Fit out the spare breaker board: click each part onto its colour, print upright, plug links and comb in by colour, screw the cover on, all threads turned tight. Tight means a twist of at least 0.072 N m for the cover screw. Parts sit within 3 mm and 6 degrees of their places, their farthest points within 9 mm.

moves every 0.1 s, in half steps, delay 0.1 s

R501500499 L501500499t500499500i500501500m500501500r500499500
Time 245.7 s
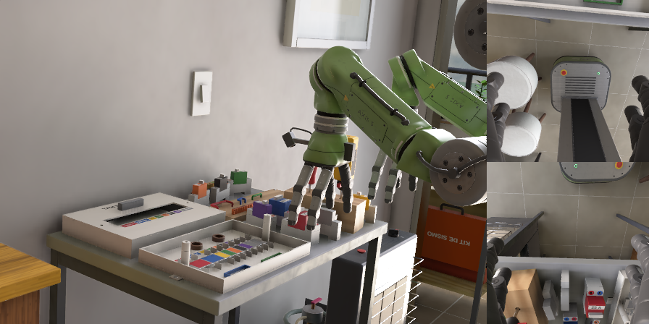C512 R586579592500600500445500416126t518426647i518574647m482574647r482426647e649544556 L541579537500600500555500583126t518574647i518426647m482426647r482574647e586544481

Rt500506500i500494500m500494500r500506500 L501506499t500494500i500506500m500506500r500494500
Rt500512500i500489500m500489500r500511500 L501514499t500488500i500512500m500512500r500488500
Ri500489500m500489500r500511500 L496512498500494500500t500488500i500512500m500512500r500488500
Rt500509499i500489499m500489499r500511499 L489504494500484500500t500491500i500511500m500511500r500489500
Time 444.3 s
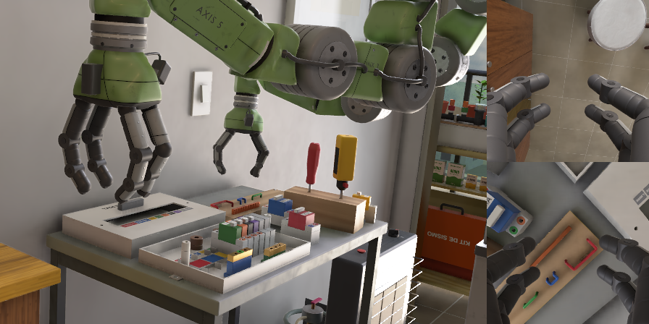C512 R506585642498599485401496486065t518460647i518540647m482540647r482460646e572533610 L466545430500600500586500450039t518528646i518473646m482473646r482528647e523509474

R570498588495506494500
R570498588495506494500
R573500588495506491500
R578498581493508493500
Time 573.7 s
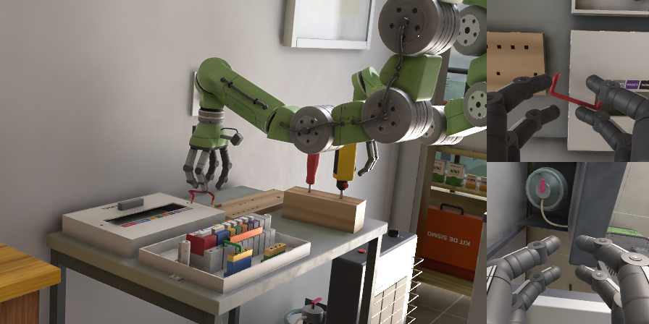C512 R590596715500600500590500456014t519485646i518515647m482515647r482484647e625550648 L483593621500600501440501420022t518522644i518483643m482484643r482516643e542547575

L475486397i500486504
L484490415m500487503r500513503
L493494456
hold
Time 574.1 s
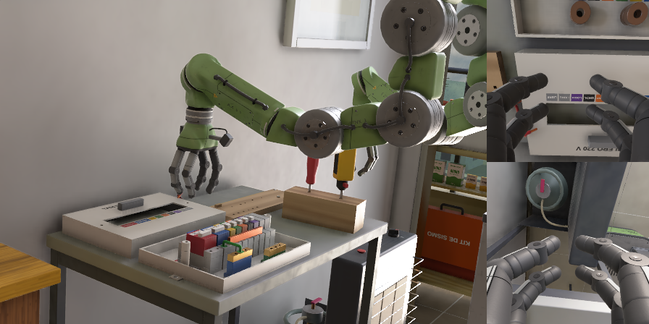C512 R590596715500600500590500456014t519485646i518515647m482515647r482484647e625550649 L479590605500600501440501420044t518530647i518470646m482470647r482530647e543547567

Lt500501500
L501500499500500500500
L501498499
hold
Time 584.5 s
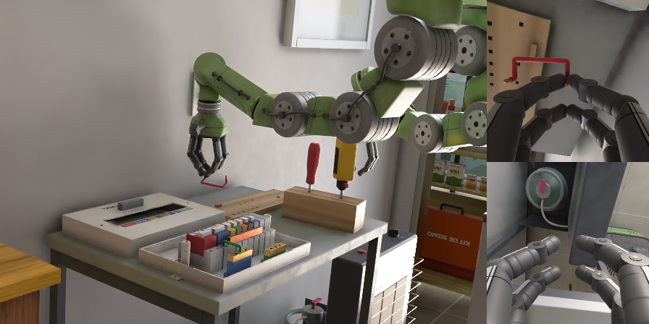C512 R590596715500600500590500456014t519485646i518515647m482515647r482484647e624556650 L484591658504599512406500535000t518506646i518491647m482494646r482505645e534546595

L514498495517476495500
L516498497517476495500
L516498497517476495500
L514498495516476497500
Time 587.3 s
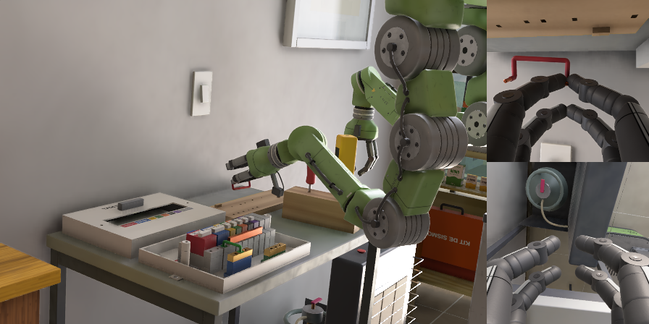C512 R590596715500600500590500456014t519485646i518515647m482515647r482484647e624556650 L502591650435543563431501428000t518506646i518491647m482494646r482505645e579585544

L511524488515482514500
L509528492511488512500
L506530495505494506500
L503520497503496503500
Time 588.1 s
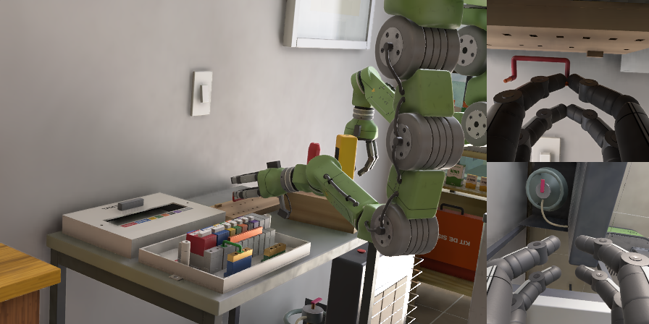C512 R590596715500600500590500456014t519485646i518515647m482515647r482484647e624556650 L504598648425531558439502421000t518506646i518491647m482494646r482505645e580586540

hold
L500498497
hold
hold
L502506496501500501500
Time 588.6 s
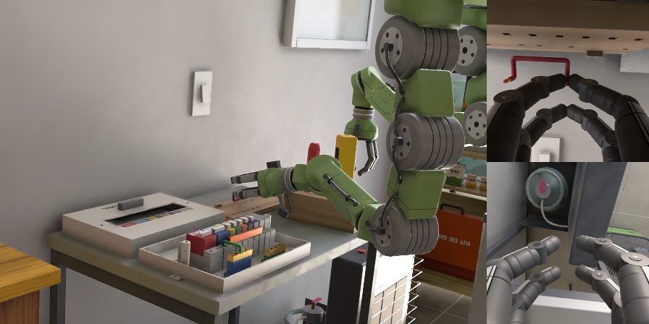C512 R590596715500600500590500456014t519485646i518515647m482515647r482484647e624556650 L504598648425531558439502421000t518506647i518491646m482494646r482505645e580586540

L503512497
L503514497503500503500
L503510497503500503500
L503506497
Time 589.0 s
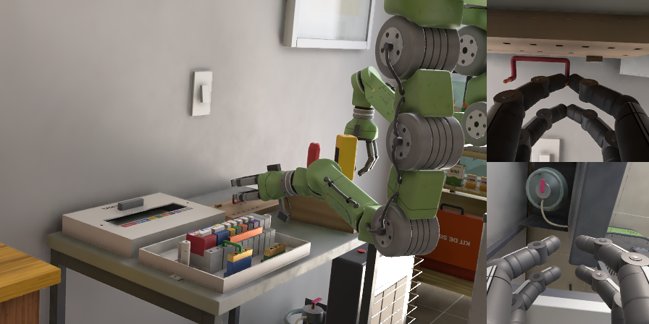C512 R590596715500600500590500456014t519485646i518515647m482515647r482484647e624556650 L504601647424529558439502421000t518506647i518491646m482494646r482505645e581586539

L501500499
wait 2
Lt500496498i500506497m500505498r500495498
Lt500499500i500501500m500501500r500499500
Lt500501500i500499500m500499500r500501500
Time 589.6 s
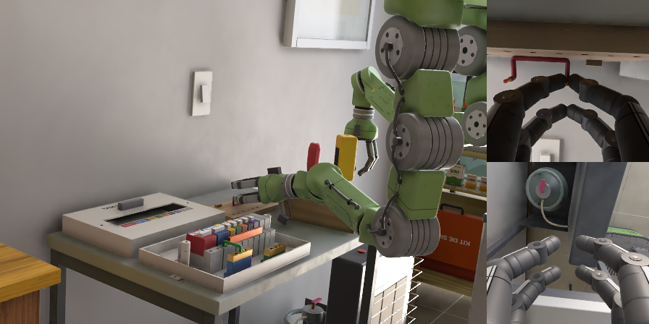C512 R590596715500600500590500456014t519485646i518515647m482515647r482484647e624556650 L504601647424528559439502421000t518507647i518491646m482493646r482506646e581586539

Lt500502500i500499500m500498500r500502500
Lt500502500i500498500m500498500r500502500
Lt500503500i500497500m500497500r500503500
Lt500509500i500492500m500491500r500509500
Lt500511499i500491499m500490500r500511500
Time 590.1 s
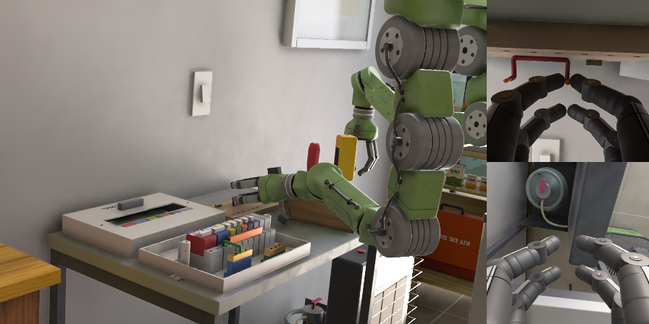C512 R590596715500600500590500456014t519485646i518515647m482515647r482484647e624556650 L504601647424528559439502421006t518510647i518488647m482490646r482509646e581586539

Li500493500
Lm500495501r500506501
Lt500501500
hold
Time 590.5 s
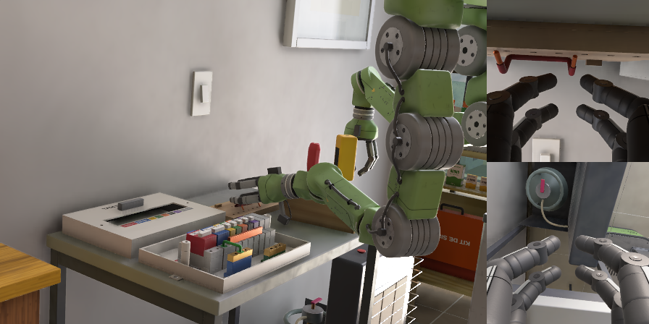C512 R590596715500600500590500456014t519485646i518515647m482515647r482484647e624556650 L504601647424528559439502421024t518520646i518480647m482481647r482519647e581586539

Lm500499500r500501500
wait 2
L500484497t500506500i500494500m500494500r500506500
L499472499497500497500t500511500i500489500m500489500r500511500
L500474500491502487500t500516500i500484500m500484500r500516500
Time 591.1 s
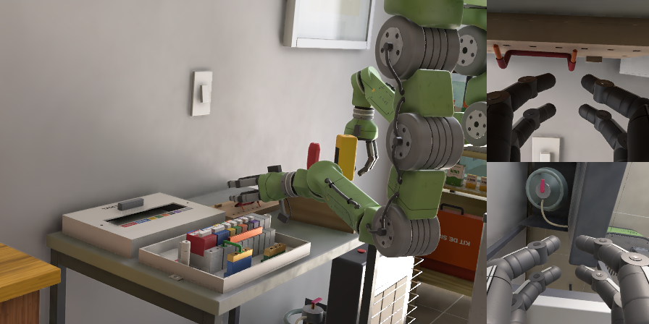C512 R590596715500600500590500456014t519485646i518515647m482515647r482484647e624556650 L504598647424529558439502421033t518525646i518476647m482476647r482524647e581586539

L503484503482502476500t500517500i500482500m500482500r500518500
L503490506476504470500t500518500i500481500m500481500r500519500
L502494509475506469500t500512500
L502498509472506466500
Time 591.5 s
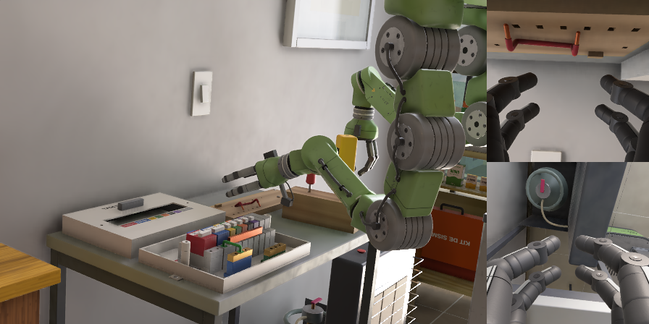C512 R590596715500600500590500456014t519485646i518515647m482515647r482484647e624556650 L505597648434552554437502422074t518545647i518456647m482455647r482544647e578584547

L502498509469506466500
L504500507468506464500
L504502507467504463500
L502502509467504463500
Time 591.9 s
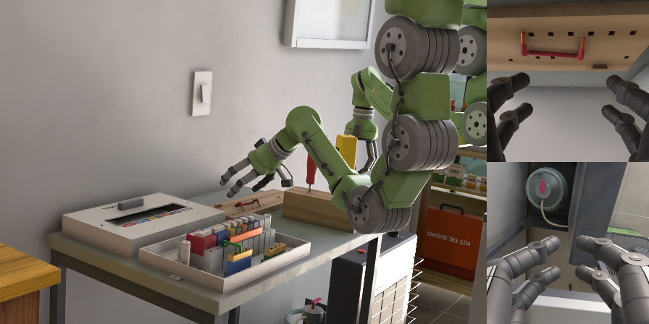C512 R590596715500600500590500456014t519485646i518515647m482515647r482484647e624556650 L506598650453578542435501424078t518547647i518453647m482453647r482547647e569580562

L502502509467506463500
L502502509467506463500
L502502509467504466500
L502504509468504467500
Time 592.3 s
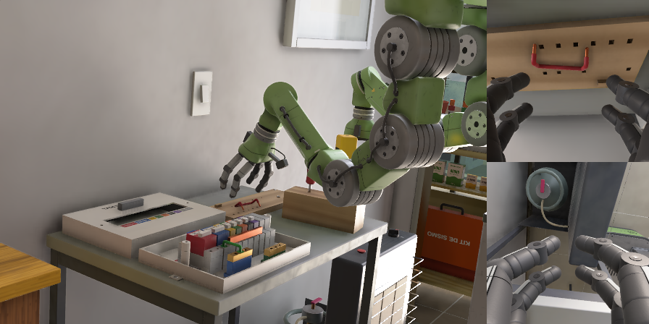C512 R590596715500600500590500456014t519485646i518515647m482515647r482484647e624556650 L507599652477595522432500427078t518547647i518453647m482453647r482547647e558570578

L502504509469504468500
L501504507472504471500
L503504506475504474500
L501508501481504482500
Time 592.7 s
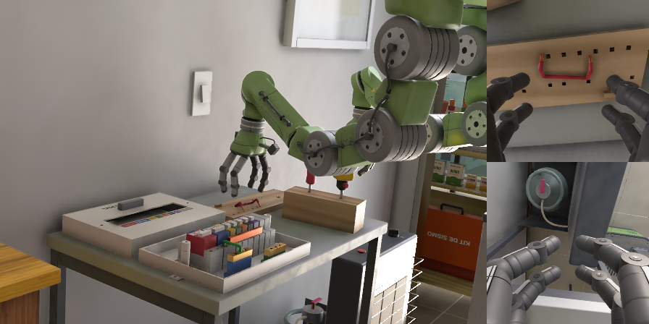C512 R590596715500600500590500456014t519485646i518515647m482515647r482484647e624556650 L507601654498600501429500429078t518547647i518453647m482452647r482547647e549559591

L501508499489502488500
hold
L501502499
L501500499500500500500
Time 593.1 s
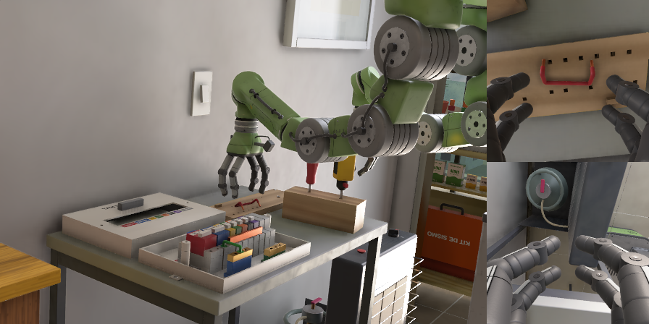C512 R590596715500600500590500456014t519485646i518515647m482515647r482484647e624556650 L508602654504600496429500430078t518547647i518453647m482452647r482547647e547556593

hold
hold
hold
L500512497
L502524496
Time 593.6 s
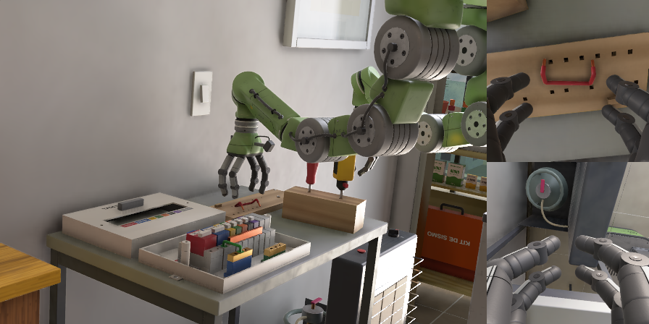C512 R590596715500600500590500456014t519485646i518515647m482515647r482484647e624556650 L508602654504600496429500430078t518547647i518453647m482452647r482547647e547556594

L500526497
L500522497
L500514497
hold
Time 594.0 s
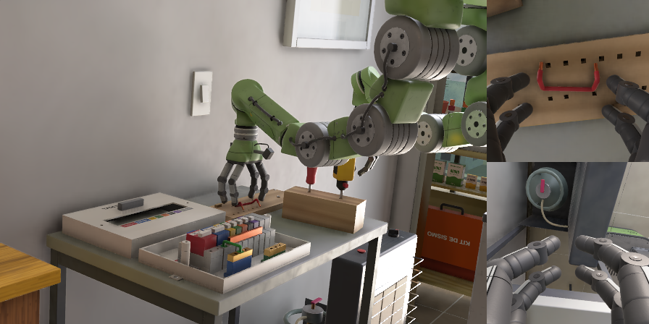C512 R590596715500600500590500456014t519485646i518515647m482515647r482484647e624556650 L508608654504600496429500430078t518547647i518453647m482452647r482547647e547559593

hold
hold
L500498497500498500500t500494500i500505500m500505500r500495500
Lt500488500i500511500m500511500r500489500
Lt500488500i500512500m500511500r500488500
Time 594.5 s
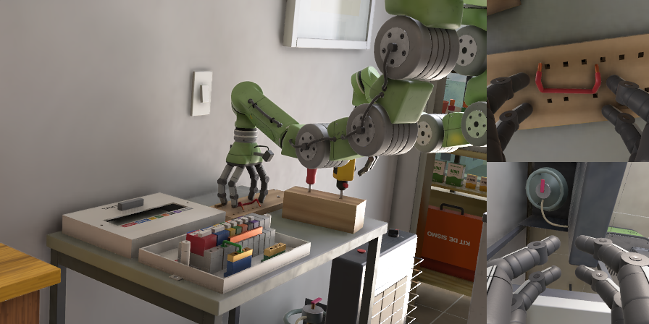C512 R590596715500600500590500456014t519485646i518515647m482515647r482484647e624556650 L508608654504600496429500429074t518544647i518454647m482454647r482545647e547559593

Lt500489500i500512500m500512500r500488500
Lt500499500i500503500m500502500r500498500
Lt500496499i500508499m500505499r500496499
Lt500492498i500514497m500508498r500492498
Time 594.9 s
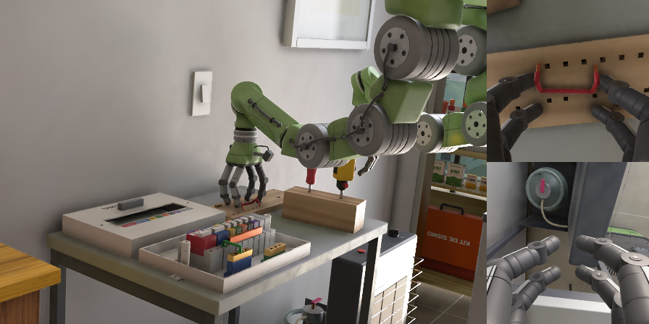C512 R590596715500600500590500456014t519485646i518515647m482515647r482484647e624556650 L508608654504600496429500429061t518538647i518460647m482465647r482535647e547559593

Lm500509498r500491498
Lt500487498i500517497m500511498r500489498
hold
Li500516498
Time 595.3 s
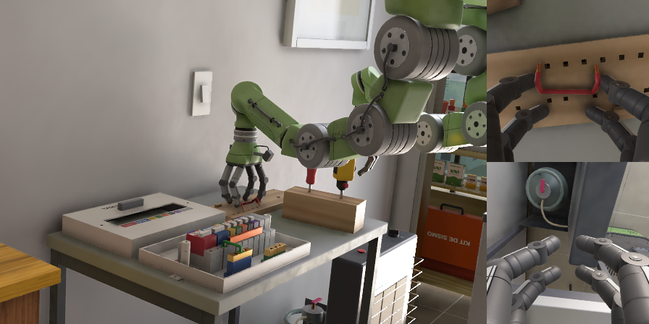C512 R590596715500600500590500456014t519485646i518515647m482515647r482484647e624556650 L508608654504600496429500429058t518537646i518462646m482475645r482525645e547559593

hold
hold
L499488496503500503500
L497478494504500504500
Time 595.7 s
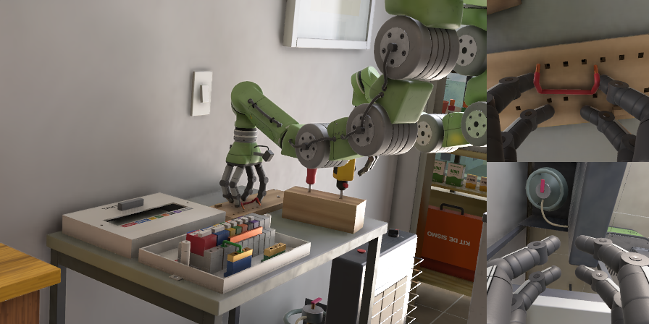C512 R590596715500600500590500456014t519485646i518515647m482515647r482484647e624556650 L507607654503600497429500429058t518536646i518462646m482478644r482522644e547559593

L495478491508498509500
L491486487512496513500
L487492485515496516500
L487494485517496517500
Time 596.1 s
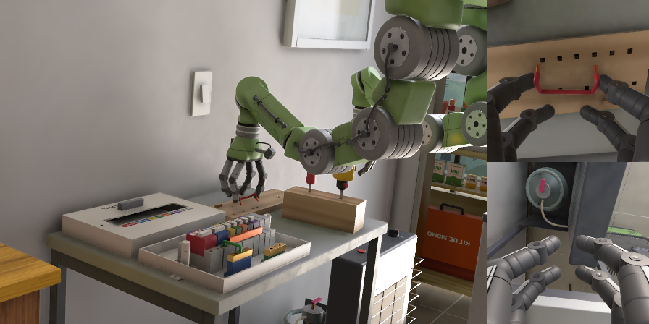C512 R590596715500600500590500456014t519485646i518515647m482515647r482484647e624556650 L505604653494600505431499428058t518536646i518462646m482478644r482522644e550563588

L488496487516494518500
L488496487515494516500
L487494488515496516500
L487494488515496516500
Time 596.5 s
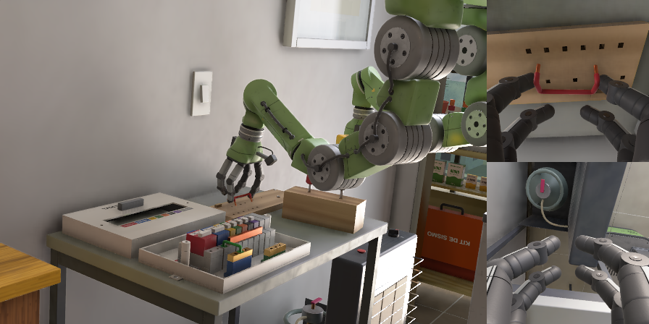C512 R590596715500600500590500456014t519485646i518515647m482515647r482484647e624556650 L502603650482597516434500425058t518536646i518462646m482478644r482522644e554569581

L488496487513496518500
L488496487513494518500
L488496487515494516500
L488496487516496518500
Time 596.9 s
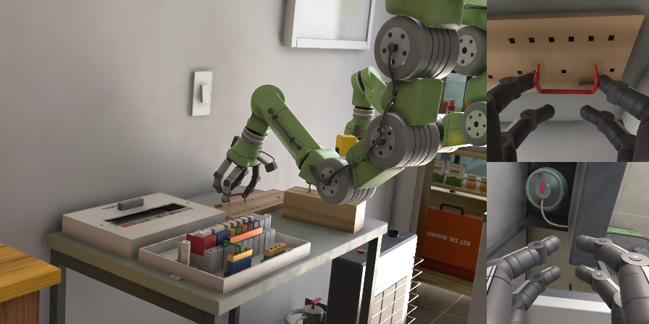C512 R590596715500600500590500456014t519485646i518515647m482515647r482484647e624556650 L499602648469592524437499422058t518536646i518462646m482478644r482522644e559574574

L488496487514496519500
L488498487513496518500
L487498488513496518500
L487498488513496518500
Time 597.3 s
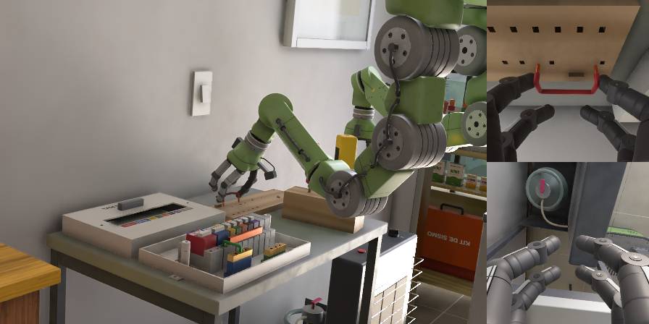C512 R590596715500600500590500456014t519485646i518515647m482515647r482484647e624556650 L496602646456584532439499421058t518536646i518462646m482478644r482522644e563578567

L491500490510496515500
L495506491506496510500
L497504497
L500502497503500503500
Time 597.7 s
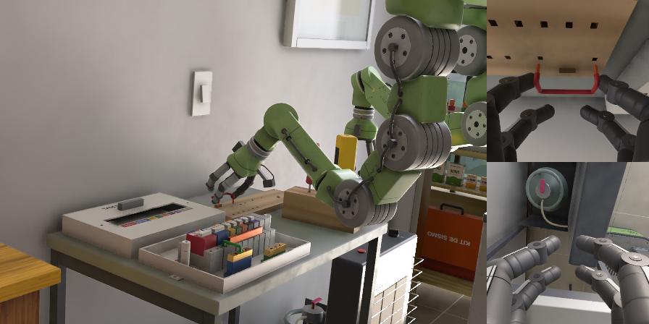C512 R590596715500600500590500456014t519485646i518515647m482515647r482484647e624556650 L494602645449579535441498419058t518536646i518462646m482478644r482522644e566580564

L500500497501500501500
L500500497
hold
hold
L500500497
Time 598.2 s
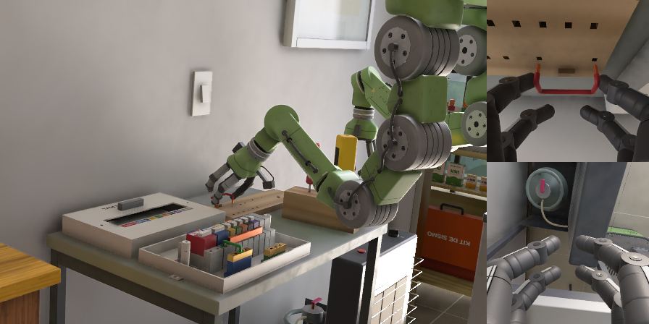C512 R590596715500600500590500456014t519485646i518515647m482515647r482484647e624556650 L493602645449578536441498419058t518536646i518462646m482478644r482522644e567580563

L500502497
L500506497
L501506499
L501506499
L501506499
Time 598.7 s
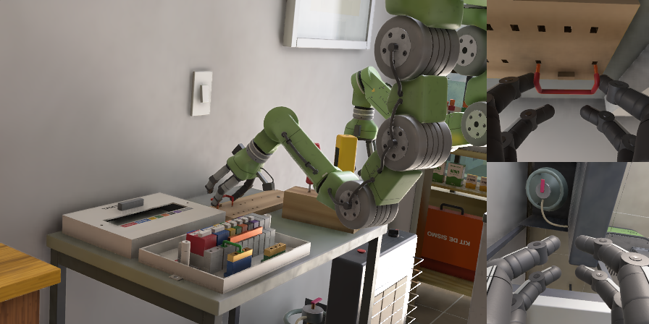C512 R590596715500600500590500456014t519485646i518515647m482515647r482484647e624556650 L493604645449578536441499419058t518536646i518462646m482478644r482522644e567581563

L500506497
L500506497
L500506497
L501506499
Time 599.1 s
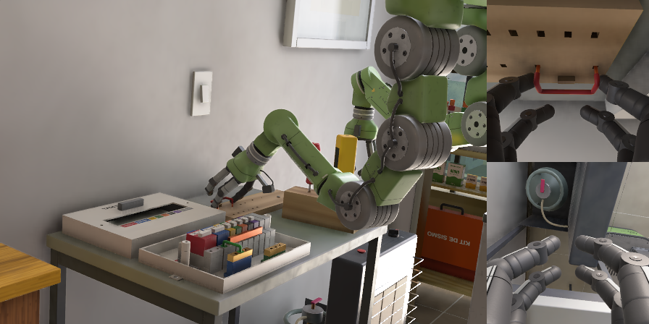C512 R590596715500600500590500456014t519485646i518515647m482515647r482484647e624556650 L493605645449578536441498419058t518536646i518462646m482478644r482522644e567581562

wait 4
Lt500491499i500513499
Lt500497500i500504500
Lt500501500i500499500m500499500r500501500
Lt500501500m500498500r500502500
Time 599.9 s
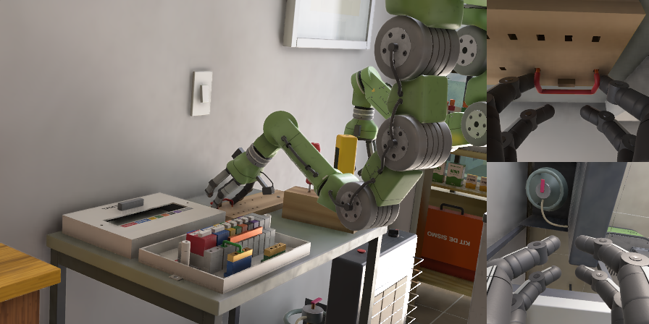C512 R590596715500600500590500456014t519485646i518515647m482515647r482484647e624556650 L493606645449578536441499419059t518537647i518462647m482478644r482522644e567581562

Lt500501500i500498500m500497500r500503500
Lt500502500i500497500m500497500r500503500
Lt500505500i500493500m500492501r500508501
Lt500512500i500486500m500481502r500519502
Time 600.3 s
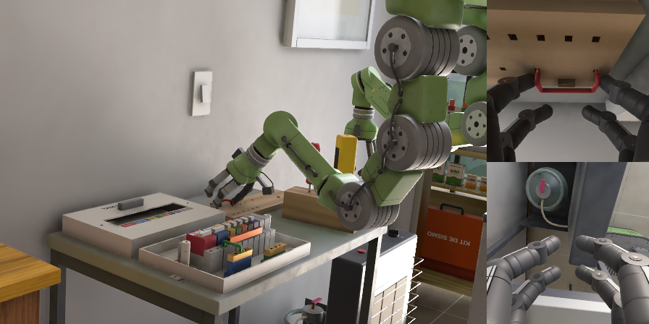C512 R590596715500600500590500456014t519485646i518515647m482515647r482484647e624556650 L493606645449578536441499419063t518540647i518460646m482475644r482525644e567581562

Lt500509500i500484500m500480502r500520502
Lt500504499i500485499m500484501r500516501
Li500489499
Lt500498500
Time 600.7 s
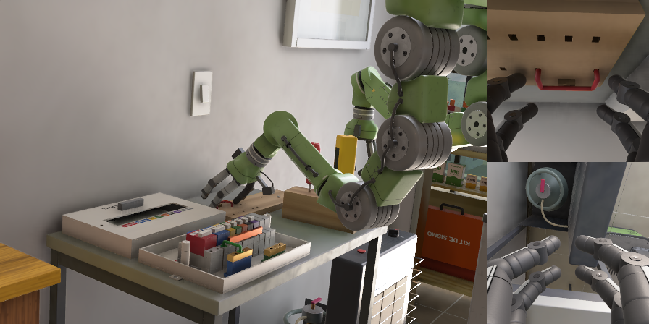C512 R590596715500600500590500456014t519485646i518515647m482515647r482484647e624556650 L494606645449578536441499419087t518548646i518445646m482455647r482544646e567581562

Li500496500
Li500499500
Li500501500
Li500503501
Li500504501
L500498497499502499500i500505501
L500498497496502493500i500506501
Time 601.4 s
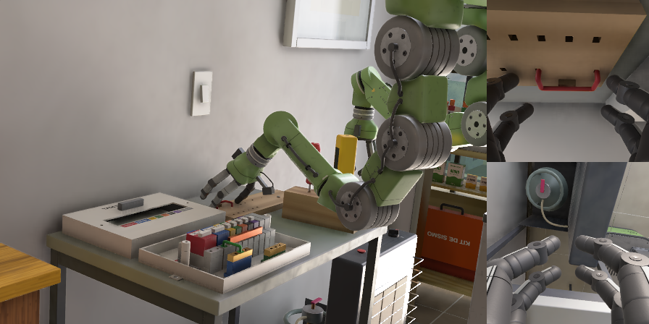C512 R590596715500600500590500456014t519485646i518515647m482515647r482484647e624556650 L494606645449578536441499419088t518547647i518443646m482454646r482546646e567581563

L500498500494500487500i500506500
L499498501488500481500i500504500
L497498503484500476500
L494500503480500472500i500502500
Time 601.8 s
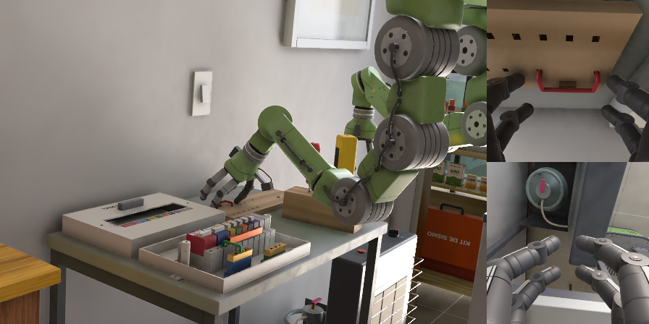C512 R590596715500600500590500456014t519485646i518515647m482515647r482484647e624556650 L494606645458586531441500420082t518547647i518449647m482454646r482546646e562578569

L494500503476500470500i500503500
L494500503476500470500i500504500
L496502504479500470500
L496504501480500472500
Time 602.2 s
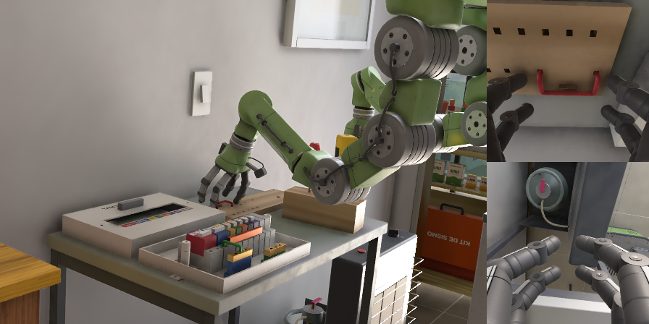C512 R590596715500600500590500456014t519485646i518515647m482515647r482484647e624556650 L493607646478596516441500420079t518547647i518452647m482454646r482546646e551570580

L497504500482500476500
L499502499487500482500
L500502500492500488500
L500502497496500493500
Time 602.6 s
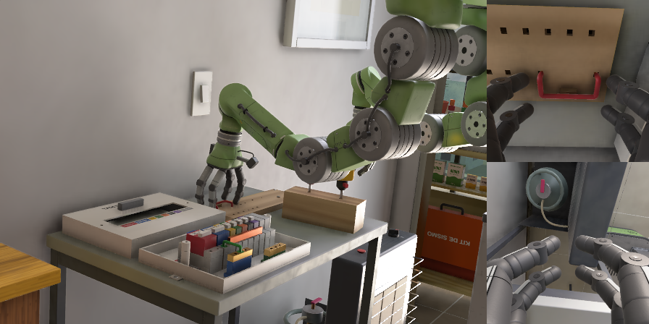C512 R590596715500600500590500456014t519485646i518515647m482515647r482484647e624556650 L493608646494600504441500420078t518547647i518453647m482454646r482546646e545563586

L500500497
hold
hold
L499500499t500495500i500506500m500506500r500494500
L497500497t500490500i500511500m500512500r500488500
